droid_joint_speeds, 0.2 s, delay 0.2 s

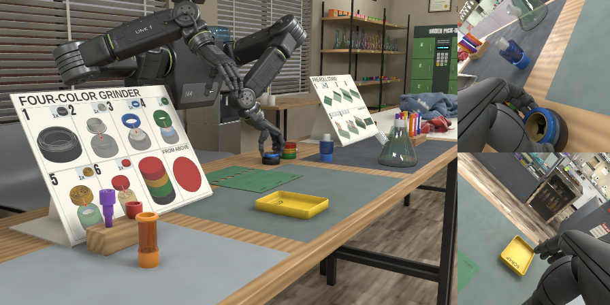R joints 67 82 -45 124 76 -81 40, 456 -340 248, 0 0 -100, 100 0 0, 81, tips 13 -10 103, 18 89 104, 3 89 105, -11 90 102, -24 88 86. L joints 110 -4 -130 117 -96 81 -9, 378 35 33, 0 0 -100, -59 -81 1, 44, tips 12 -12 104, 18 -69 105, 3 -69 105, -10 -63 102, -23 -64 91. Torso joints 649. Base. Camera 1130 -1302 319, -56 81 -18, 83 56 0

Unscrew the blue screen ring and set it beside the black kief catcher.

[0.00, 0.00, 0.00, 0.00, 0.00, -0.01, 0.00, 0.00, 0.000, 0.000, 0.000, 0.000, 0.000, 0.000, 0.000, 0.000, 0.000, 0.000, 0.000, 0.000, 0.000, 0.000, 0.000, -0.05, 0.07, -0.16, -0.65, 1.28, -0.09, 0.83, 0.64, 0.002, -0.012, -0.006, 0.004, 0.007, 0.001, 0.000, 0.012, -0.002, 0.000, 0.000, 0.000, 0.000, 0.000, 0.000, -0.002, 0.000, 0.000, 0.00]
